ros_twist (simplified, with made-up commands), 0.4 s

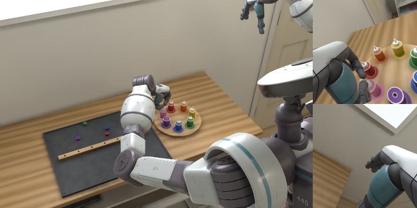R 695 -401 531, 0 0 -100, 99 -14 0, 119, tips 21 -14 152, 30 130 154, 6 130 155. L 833 -23 89, -1 -7 -100, -47 88 -6, 0, tips 24 -45 132, 28 -72 135, 9 -55 85. Camera -356 694 1272, 66 -38 -64, -49 -87 1

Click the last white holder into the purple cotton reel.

right_twist: {linear: {x: 0.000, y: 0.000, z: 0.000}, angular: {x: 0.00, y: 0.00, z: 0.00}}
right_gripper: {position: 0.119}
right_thumb: {thumb_x: 0.000, thumb_y: 0.000, thumb_z: 0.000}
right_index: {index_x: 0.000, index_y: 0.000, index_z: 0.000}
right_middle: {middle_x: 0.000, middle_y: 0.000, middle_z: 0.000}
left_twist: {linear: {x: -0.051, y: 0.174, z: 0.025}, angular: {x: 0.06, y: -0.02, z: 0.00}}
left_gripper: {position: 0.000}
left_thumb: {thumb_x: -0.001, thumb_y: 0.002, thumb_z: 0.002}
left_index: {index_x: -0.003, index_y: -0.002, index_z: 0.000}
left_middle: {middle_x: 0.000, middle_y: 0.001, middle_z: 0.011}
